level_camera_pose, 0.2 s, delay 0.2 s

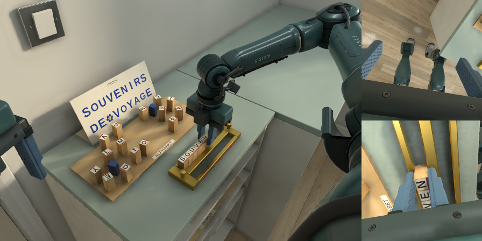R 83 517 521, 1 100 -1, 79 -1 -61, 19. L -200 275 158, 0 100 0, 39 0 92, 110. Base. Camera 558, 2 66 75, 100 -3 0
R521629380501600499579499439019 L450569289500600500539500592110 B500500500

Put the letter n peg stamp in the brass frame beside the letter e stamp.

R521629380501600499579499439030
